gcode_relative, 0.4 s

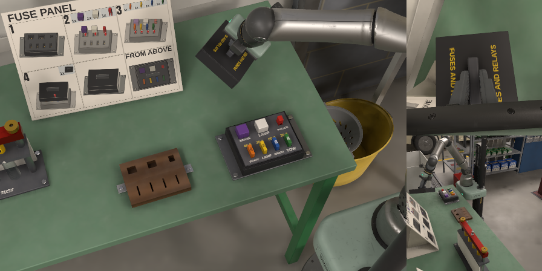R 574 274 983, 49 3 -87, -72 -55 -42, 15. Camera -322 696 2161, 48 -18 -86, -32 -95 2

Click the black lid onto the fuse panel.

G91 G1 X-44.4 Y10.4 Z8.8 A21.2 B16.6 C-34.8 S0.0
